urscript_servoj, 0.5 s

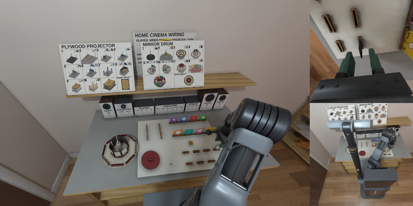R joints 41 32 108 0 40 -131, 392 -289 91, 0 -1 -100, 100 1 0, 36. Torso joints 481. Base. Head -6 39. Camera 25 158 740, 77 -8 -63, -10 -100 0
servoj([0.7144, 0.5517, 1.8891, -0.0062, 0.6955, -2.2946])
rq_move(157)
set_torso([0.481])
set_base([0.000, 0.000, 0.0000])
set_head([-0.0996, 0.6817])

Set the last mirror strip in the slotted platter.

servoj([0.7168, 0.6132, 1.8951, -0.0064, 0.6281, -2.2965])
rq_move(206)
set_base([0.000, 0.000, -0.0001])
